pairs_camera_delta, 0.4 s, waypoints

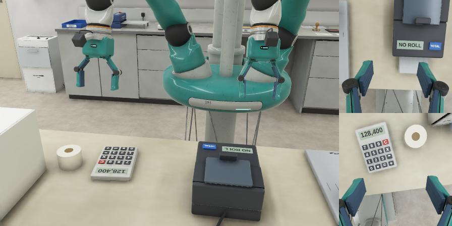R -196 -70 838, -7 98 18, -97 -11 23, 89. L 217 -44 747, -5 100 9, -99 -6 14, 67. Camera 491, 0 -91 -41

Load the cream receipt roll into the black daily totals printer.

R: position x=-73 y=+105 z=+8 rotation rx=-11.8 ry=+2.4 rz=+4.4 grip=-3 | L: position x=-75 y=+76 z=-26 rotation rx=-14.8 ry=-0.5 rz=+2.2 grip=-8
